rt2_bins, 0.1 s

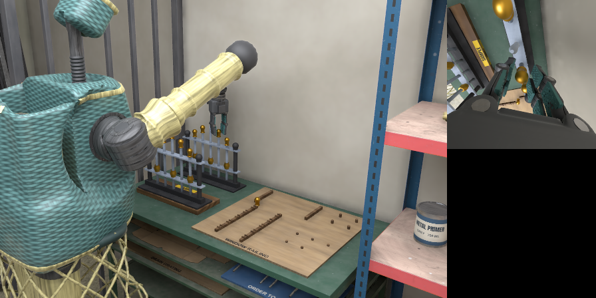R 814 135 263, -1 -1 -100, 90 -44 -1, 34. Base. Camera -709 -1331 915, 69 65 -33, 69 -73 0

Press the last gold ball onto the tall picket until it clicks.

0 128 128 134 128 128 128 177 128 128 128
